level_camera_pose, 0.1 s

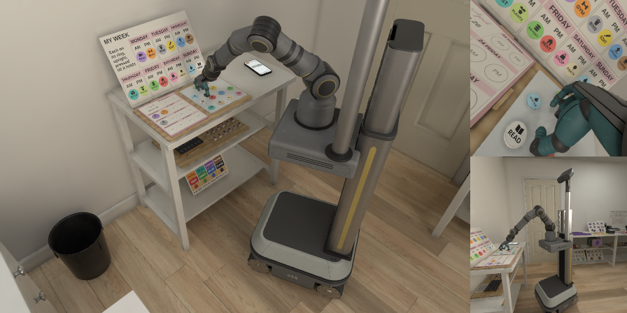R -149 846 1304, 0 100 0, -60 0 80, 25, tips 13 13 90, 13 66 91, 5 37 62. Base. Camera 877, -1 68 73, 100 1 0
R463712576500600500440500580025t500500500i500500500m500500500 B500500500

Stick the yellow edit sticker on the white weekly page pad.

R471713590500600500446500584025i500501501
